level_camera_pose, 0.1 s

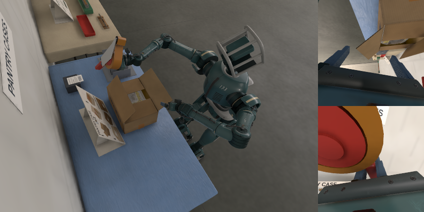R -243 756 840, -93 -15 -34, -25 -41 88, 22. L 182 978 728, -34 66 67, -94 -25 -23, 110. Base. Camera 1240, 9 81 58, 99 -11 0
R439689460407485466475459588022 L545745432466566567406475477110 B500500500

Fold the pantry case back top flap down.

R437687471407475473490446584000 L546745432
